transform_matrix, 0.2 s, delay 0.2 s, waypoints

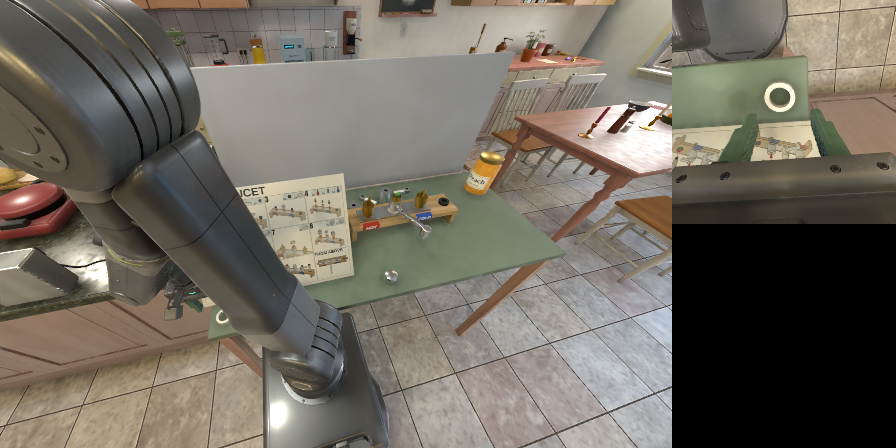R 245 242 81, 0 0 -100, -1 100 0, 56. Base. Head -14 46. Camera -92 -18 662, 68 -17 -72, -24 -97 0
matrix: -1.000 -0.011 -0.005 0.245 -0.011 1.000 -0.004 0.242 0.005 -0.004 -1.000 0.081; gripper: 0.056
base: 0.000 0.000 0.000
head: -0.239 0.798

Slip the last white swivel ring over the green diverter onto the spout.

matrix: -1.000 -0.011 -0.005 0.245 -0.011 1.000 -0.005 0.240 0.005 -0.005 -1.000 0.068
base: 0.000 -0.001 0.000
head: -0.248 0.796
